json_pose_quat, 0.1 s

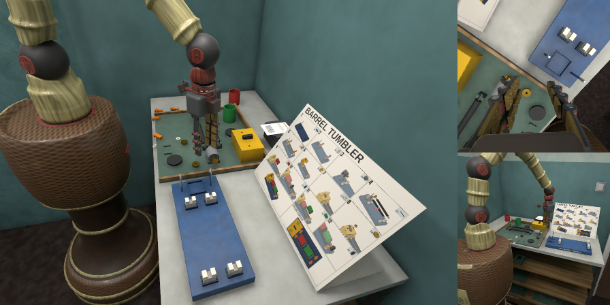R 502 -253 151, 0 -2 -100, -72 -69 1, 49. Base. Camera 449 -859 604, 17 77 -62, 98 -18 4
{"arm": {"position": [0.502, -0.253, 0.151], "rotation": [0.008, 0.920, -0.392, 0.002], "gripper": 0.049}, "base": [0.000, 0.000, 0.000]}

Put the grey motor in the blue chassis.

{"arm": {"position": [0.521, -0.210, 0.153], "rotation": [0.000, 0.850, -0.527, 0.002], "gripper": 0.058}}
